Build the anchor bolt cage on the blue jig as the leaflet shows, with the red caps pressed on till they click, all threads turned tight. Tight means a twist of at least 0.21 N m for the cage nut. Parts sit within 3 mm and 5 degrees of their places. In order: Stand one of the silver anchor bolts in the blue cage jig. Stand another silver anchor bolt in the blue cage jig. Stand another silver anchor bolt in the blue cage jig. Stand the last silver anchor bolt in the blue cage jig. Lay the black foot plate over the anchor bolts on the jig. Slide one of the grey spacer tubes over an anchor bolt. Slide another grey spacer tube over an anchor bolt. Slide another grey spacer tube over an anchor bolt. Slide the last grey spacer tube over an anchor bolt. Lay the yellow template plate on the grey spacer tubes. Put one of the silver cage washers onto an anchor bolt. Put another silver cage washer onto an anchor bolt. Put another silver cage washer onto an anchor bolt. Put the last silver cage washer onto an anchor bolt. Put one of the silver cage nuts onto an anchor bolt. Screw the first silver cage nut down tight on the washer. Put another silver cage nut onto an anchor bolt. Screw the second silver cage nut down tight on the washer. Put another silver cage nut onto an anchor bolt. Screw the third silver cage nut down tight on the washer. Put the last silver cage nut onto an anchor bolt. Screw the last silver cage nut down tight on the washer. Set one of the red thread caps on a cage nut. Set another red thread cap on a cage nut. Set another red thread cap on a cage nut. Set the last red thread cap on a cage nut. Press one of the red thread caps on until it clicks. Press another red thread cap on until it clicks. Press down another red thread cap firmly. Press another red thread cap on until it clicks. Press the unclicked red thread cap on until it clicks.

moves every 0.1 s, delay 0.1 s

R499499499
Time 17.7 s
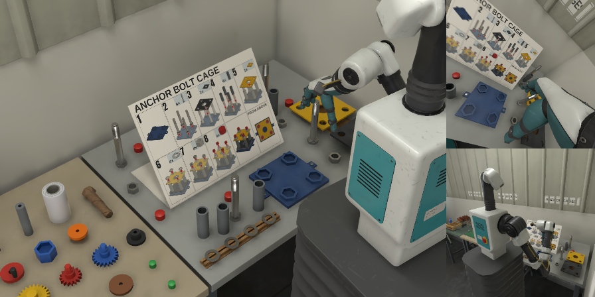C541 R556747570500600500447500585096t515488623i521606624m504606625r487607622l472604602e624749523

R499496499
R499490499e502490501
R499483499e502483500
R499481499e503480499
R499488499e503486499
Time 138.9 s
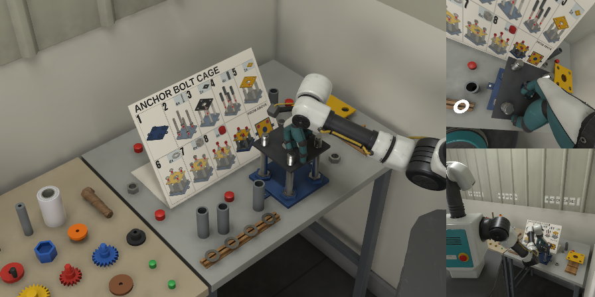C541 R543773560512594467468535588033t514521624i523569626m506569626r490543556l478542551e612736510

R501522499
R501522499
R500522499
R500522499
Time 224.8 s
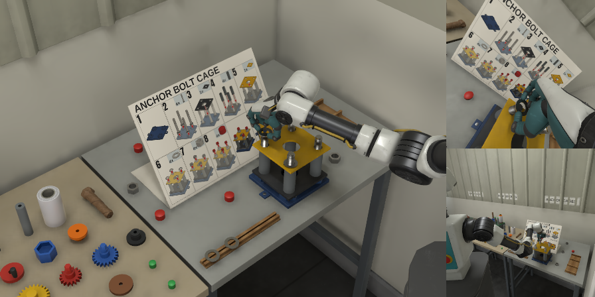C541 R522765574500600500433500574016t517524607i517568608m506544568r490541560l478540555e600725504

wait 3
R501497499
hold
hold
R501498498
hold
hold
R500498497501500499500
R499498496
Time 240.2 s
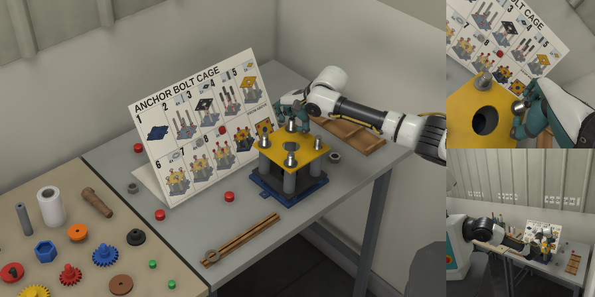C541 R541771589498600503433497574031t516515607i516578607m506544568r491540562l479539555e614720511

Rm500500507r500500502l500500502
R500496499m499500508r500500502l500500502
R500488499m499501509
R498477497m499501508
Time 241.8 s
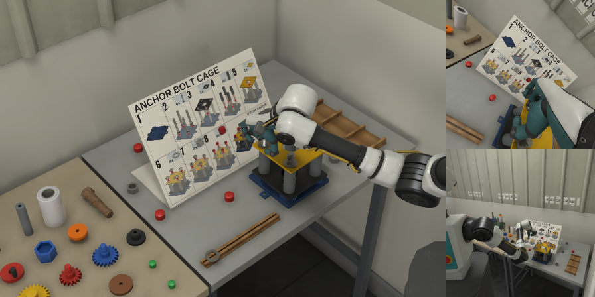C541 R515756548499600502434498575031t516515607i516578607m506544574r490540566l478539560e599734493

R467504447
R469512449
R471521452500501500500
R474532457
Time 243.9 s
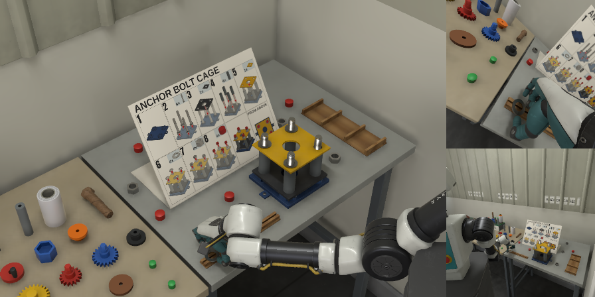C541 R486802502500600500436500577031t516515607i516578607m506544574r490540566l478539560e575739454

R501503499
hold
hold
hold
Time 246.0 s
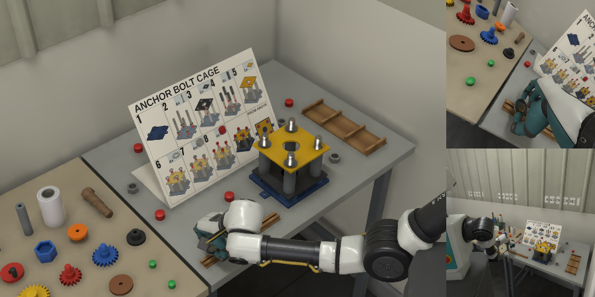C541 R486795503499600500437499577019t517523607i517569608m506544569r490541561l479540555e576739453

R501443499500506500500
R502438500500506500500
R505437505500506499500i500496498m500500499l500501499
R512439510500507499500i500495498r500501499
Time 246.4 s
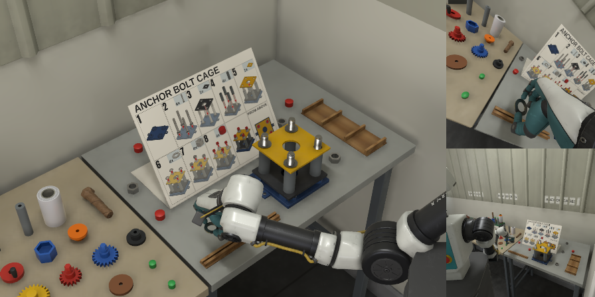C541 R487774503499600500443499582018t517523607i517569608m506544568r490541561l479540555e575739451

R523449521500507499500t500502499m500501498r500501498l500501498
R533461530500507500500t500503499i501494498m500501498
R541477538500506500500m500501497r499501498l500501498
R545489541500506500500t499502499i501495498m500500499
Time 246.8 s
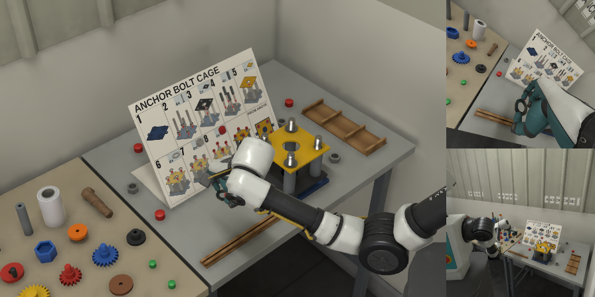C541 R496757512499600500451500587019t517523607i517569608m506545566r490542559l478541553e575738456

R546496542500506499500t499501499i501496499
R546497542500506500500m500499502r500499501l501499501
R546497542500507500500r500499502l501499502
R546498542500507500500i500496498
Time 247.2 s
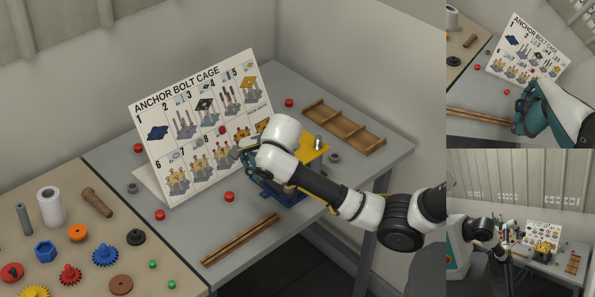C541 R514755529499600500458500591018t516523607i517569608m506544566r490542559l478541553e588741472

R546498541500507499500
R546498542500506499500
R546497542500506500500
R546498542501506500500
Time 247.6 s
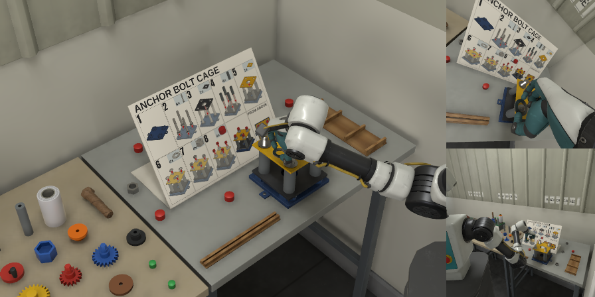C541 R533755548500600500467500594018t516523607i517569608m506544567r490542560l479541554e612735495

R546500542501507500500
R544503540500506500500
R539507536500506500500
R533511530500505500500
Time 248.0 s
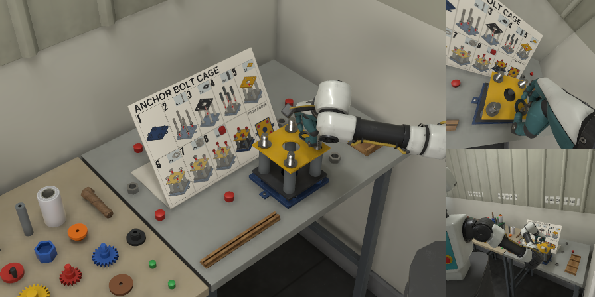C541 R550757564500600500475500597018t516523607i517569608m506544567r490542560l479541554e633717512

R523514522500504500500
R515515514500503500500
R507511506
R502507501
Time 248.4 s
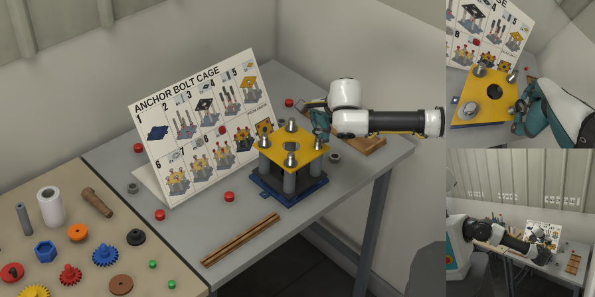C541 R557763570500600499479501598018t516523607i517569608m506544567r490542560l479541554e639711515

R500502499
R500501499
R500500500
hold
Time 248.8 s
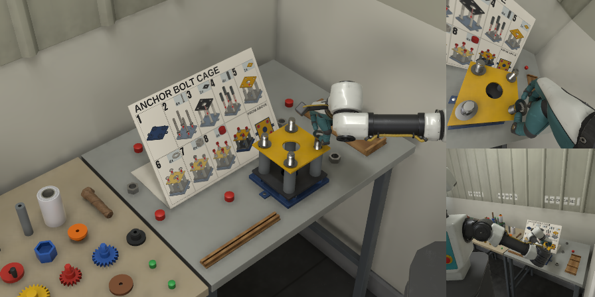C541 R558764571500600500479500598018t516523607i517569608m506544567r490542560l479541554e638713514

R499499499
hold
hold
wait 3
R499499499
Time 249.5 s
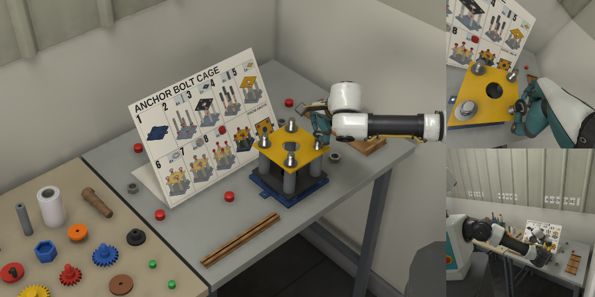C541 R557764571500600500479500598018t516523607i517569608m506544567r490542560l479541554e638713514

hold
hold
hold
R499499498502500499500
R498499498504500497500
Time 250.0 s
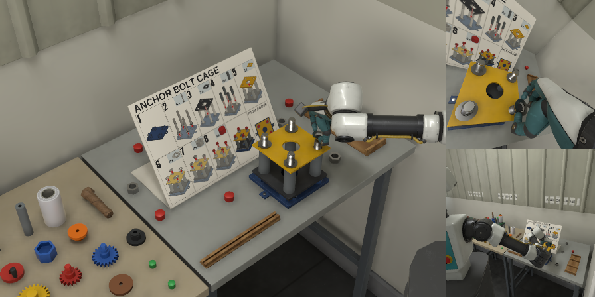C541 R557765571500600500479500598018t516523607i517569608m506544567r490542560l479541554e638714513

R498499497505500497500
R498498498505500497500
R499499498
hold
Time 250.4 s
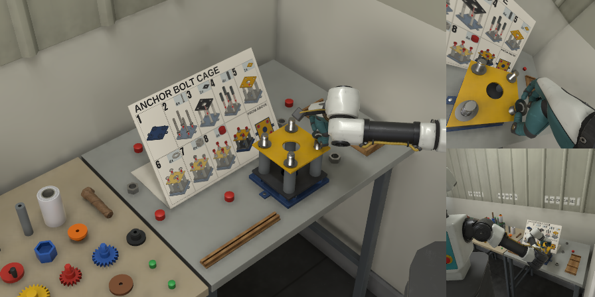C541 R557765570503600505479496598018t516523607i517569608m506544567r490542560l479541554e636719510

R500500499
R500501499
R500502499
R499502499
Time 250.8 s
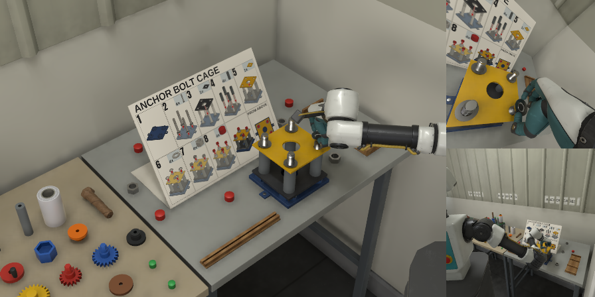C541 R557765570504600506479495598018t516523607i517569608m506544567r490542560l479541554e635720509

R499501499
hold
hold
R500503499
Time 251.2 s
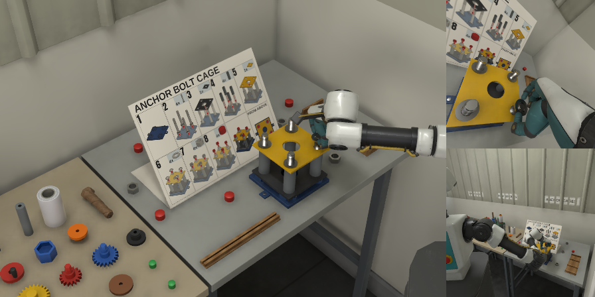C541 R557766570504600506479495598018t516523607i517569608m506544567r490542560l479541554e634721509

R500508499
R500511498
R500509498
R500505499
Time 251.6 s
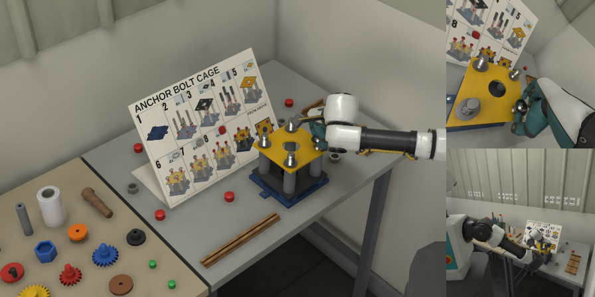C541 R557770570504600506479495598018t516523607i517569608m506544567r490542560l479541554e634724507

R500502499
hold
hold
Ri501498499m500500501
Rt500501500i500499500m500500501
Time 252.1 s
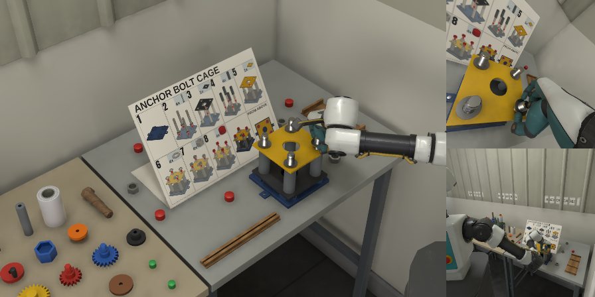C541 R557771570504600506479495598018t516523607i517569608m506544567r490542560l479541554e633724506

Rt500498500i500502500m500500501
Rt499495501i499504500m500499500
Rt499493501i499508500m500500502r500499502l500499501
Rt499496500m500499504r500500502l500499503
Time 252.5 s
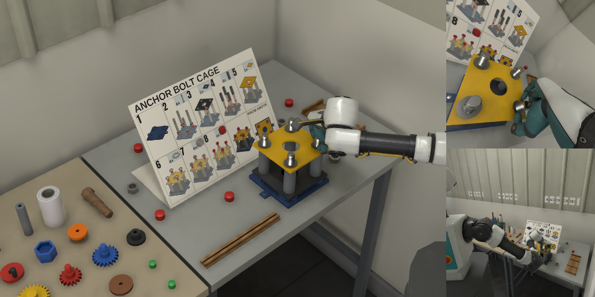C541 R557771570504600506479495598023t516519607i517572608m506544567r490542560l479541554e633724506

Rt501499499i500503499m500500507r500500503l501498503
Rm500500507r500500502l501499503
Rm500502507r500500502
R500501500m500501506r500500502
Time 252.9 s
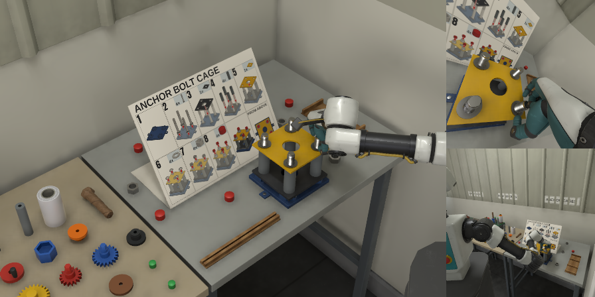C541 R557770570504600507479494598028t516517607i516576607m506543571r490541563l479539558e634724506

R500497500m500501506l500500501
R500491500m500501506
R499484500r500499501
R499476499m500501501
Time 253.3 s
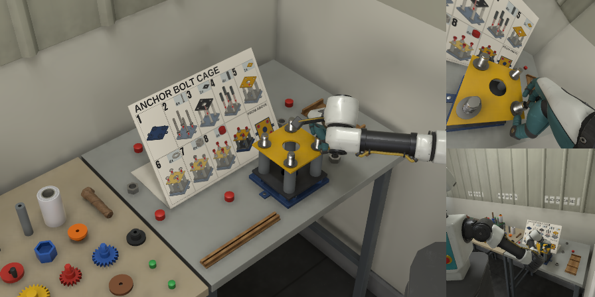C541 R557769570504600506479495598028t517517607i516576607m506543577r490541565l479539559e634723507

R500475498m500500497
R500478498
R500486498m500499497
R499492499
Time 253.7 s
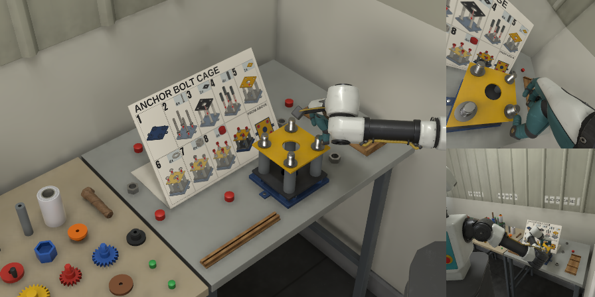C541 R557761570504600506479495598028t517517607i516576607m506544576r490540566l479539559e636716512

hold
hold
hold
R500498499
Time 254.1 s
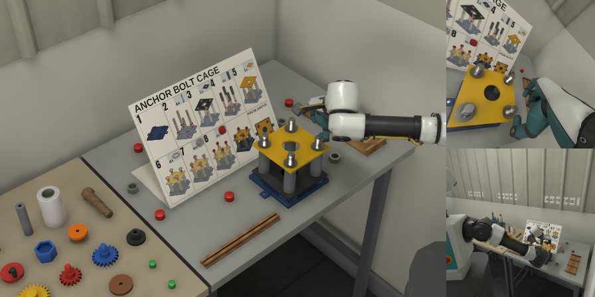C541 R557760570504600506479495598028t517517607i516576607m506543574r490540566l479539559e636715513

Rt500499504i500503506m500500504
Rt502491512i501512514m499505522
Rt501481516i502522516m499529544
Rt498475511i504523509m500552543
Rt500481504i506512503m501554525
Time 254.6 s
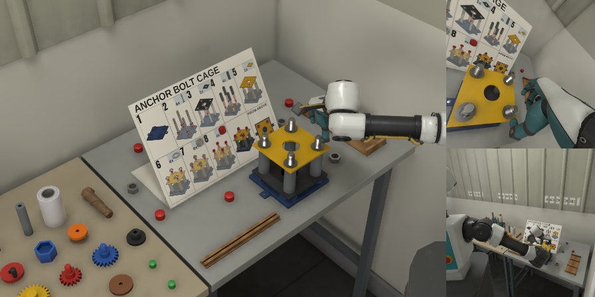C541 R557760570504600506479495598060t518503622i517597624m505559612r490540566l479539559e637715513

Rt499491500i505505499m502532505
Rt499496499m501515499
Rm500506500
Ri501501500
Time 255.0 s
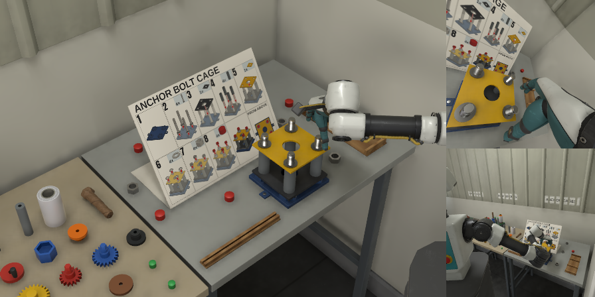C541 R557760570504600506479495598096t516489623i523605624m506603625r490540566l479539559e637715513

R499497498500499500500t499512501i501490501m500491500
R497493492500497500500t499517502i500484502m500488500
R494487485499494500500t500516501i500486501m500489500
R490483475499490500500t500512500i500489500m500488500
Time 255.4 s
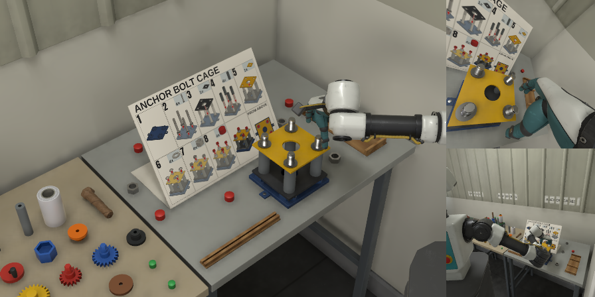C541 R556759570504600506478495597083t515498624i524595626m506598625r490540566l479539559e637714513

R486482467499487500500t500512500i500490500m500488500
R482485458499484500500t500507500i500490500m500488500
R479488453499483501500t500505500i500496500m500495500
R478493451499482501500t500498500i500500499
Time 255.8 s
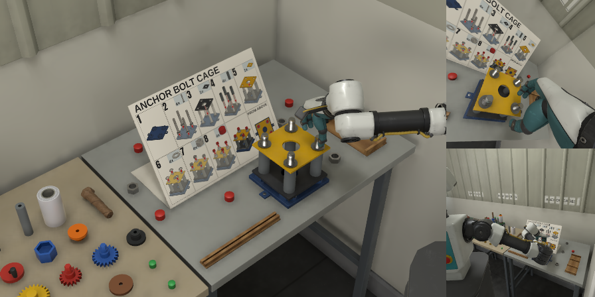C541 R551752556502600506459496591053t515513625i524580626m506582626r490540566l479539559e640710515

R478497452498483500500t500509499i500495499m500496499r500500499l500501499
R480500457498484500500t500499500i500499500m500499500r500500501l500501500
R483501463499487500500t501511499i500494500m500494499r500500499l501500499
R488503473499490500500t500498500i500501500m500499500r500500501l501500501
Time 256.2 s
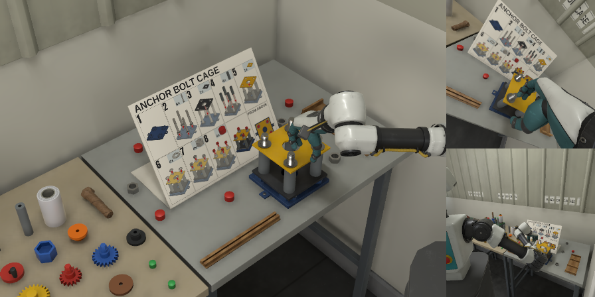C541 R543752538501600504440497580047t515517624i524578625m506579625r490540566l478539559e636724506

R491505481499493500500
Rl500500501
R498501496
hold
